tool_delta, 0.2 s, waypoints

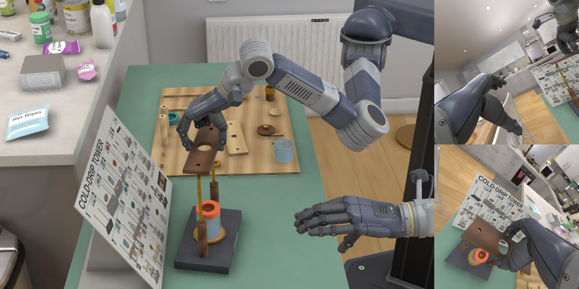R -52 720 1117, 0 100 1, -98 0 18, 54, tips 15 12 124, 24 81 126, 6 81 126, -10 43 57, -22 42 51. L 166 724 817, -71 69 12, 70 71 9, 96, tips 15 12 123, 21 -106 124, 4 -106 125, -13 -107 122, -28 -104 102. Base. Camera 1013, -2 54 84, 100 3 0

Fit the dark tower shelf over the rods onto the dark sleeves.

R500500506500499501485t501508500i500496500m500495499l500500500 L500500500500500500500 B500500500
